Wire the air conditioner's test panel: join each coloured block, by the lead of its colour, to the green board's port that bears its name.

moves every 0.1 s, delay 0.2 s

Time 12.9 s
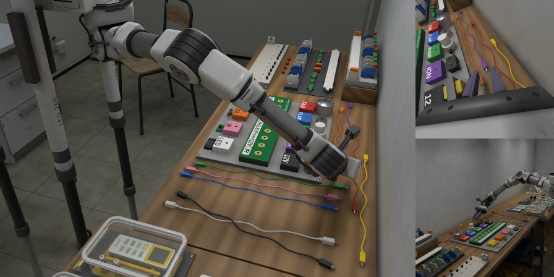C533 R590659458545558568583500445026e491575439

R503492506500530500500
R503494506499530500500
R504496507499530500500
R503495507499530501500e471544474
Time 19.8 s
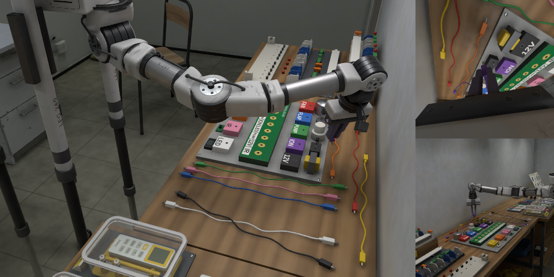C533 R584648476488592537404499471011e502608451

R467500513521486512500e498499499
R473499507517489510500e500499500
R482499504511493507500e500497500
R491499502505497503500
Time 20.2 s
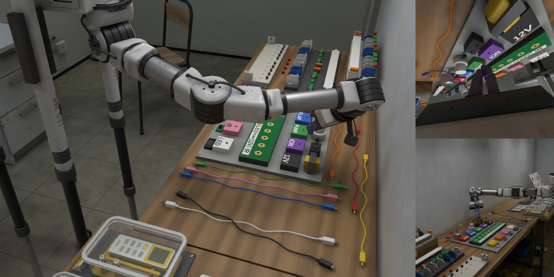C533 R571648485465573559413499450011e502607450

R496500500
hold
hold
R502510501e503500503
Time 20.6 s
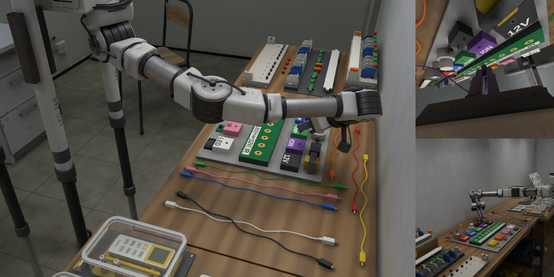C533 R566647486458564564417500445011e501607450

R503519501e507500506
R503519500e505503506
R501514500500500500500e502504504
R500510500
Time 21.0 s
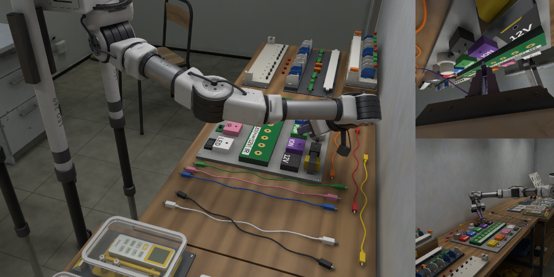C533 R567651486457564564417499445011e502607451

R500507500
R500506500
R500506500
R500507500
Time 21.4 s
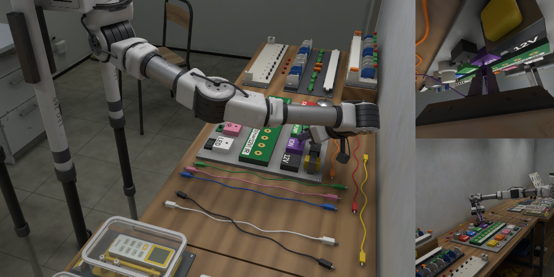C533 R567656486457564564417499445011e503609452

R500510500
R500512500
R500513500
R500511500
